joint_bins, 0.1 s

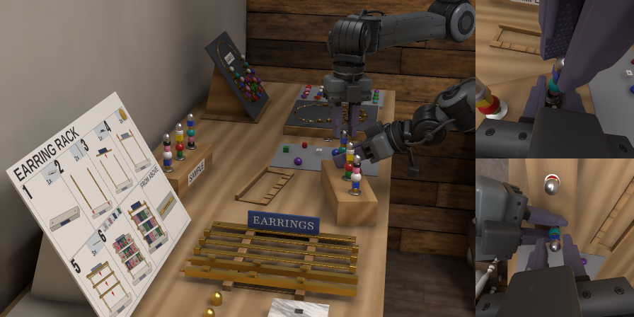R joints -10 4 -38 105 -31 -96 -36, 257 3 139, 0 0 -100, 96 27 0, 25. L joints -41 -6 -24 90 8 8 -17, 258 3 74, 83 -26 -50, -30 -95 0, 26. Torso joints 699. Base. Camera 364 1515 655, 8 -93 -36, -100 -9 1

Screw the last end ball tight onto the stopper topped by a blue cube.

127 124 134 126 109 127 95 67 128 128 128 128 128 128 128 0 128 128 128 128
